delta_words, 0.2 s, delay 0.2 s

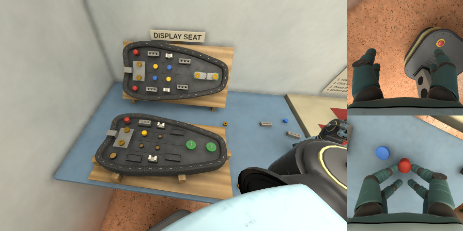R 611 645 286, 0 100 0, 21 0 -98, 21, tips 18 -20 130, 19 18 130, -19 13 129, -19 -14 129. L -287 967 -219, 0 100 0, 54 0 84, 112, tips 19 66 131, 19 -66 131, -19 -66 131, -19 66 131. Base. Head -29 50. Camera 1452, 0 77 64, 100 0 0

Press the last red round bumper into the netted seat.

R right 0 close 20t500534481i500454466m500459470r500542469 L right 0 B500500500
